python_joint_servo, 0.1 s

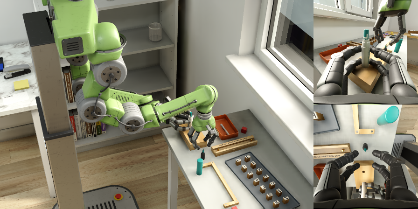R joints 3 -26 70 62 131 134 -53, 450 -218 79, 0 0 -100, -100 -1 0, 32, tips 18 -24 146, 18 24 146, -18 24 147, -18 -24 147. L joints -15 -15 5 83 123 -51 -13, 456 -69 67, 58 -82 0, -82 -58 0, 12, tips 19 14 145, 18 -14 146, -18 -14 146, -18 14 145. Torso joints 726. Base. Camera -183 -1490 1382, 25 75 -61, 95 -33 -1
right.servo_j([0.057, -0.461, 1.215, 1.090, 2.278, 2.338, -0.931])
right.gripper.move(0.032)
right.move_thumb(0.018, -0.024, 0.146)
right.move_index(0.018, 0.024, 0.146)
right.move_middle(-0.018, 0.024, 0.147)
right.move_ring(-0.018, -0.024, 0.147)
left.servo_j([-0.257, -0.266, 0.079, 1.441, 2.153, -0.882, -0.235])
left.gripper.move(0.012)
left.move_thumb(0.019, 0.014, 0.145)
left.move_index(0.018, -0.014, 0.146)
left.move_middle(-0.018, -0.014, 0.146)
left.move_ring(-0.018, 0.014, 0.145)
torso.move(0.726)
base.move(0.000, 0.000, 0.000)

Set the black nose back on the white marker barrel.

right.servo_j([0.058, -0.458, 1.202, 1.095, 2.286, 2.324, -0.921])
left.gripper.move(0.000)
left.move_thumb(0.019, -0.015, 0.128)
left.move_index(0.017, 0.028, 0.118)
left.move_middle(-0.019, 0.027, 0.118)
left.move_ring(-0.019, -0.028, 0.115)
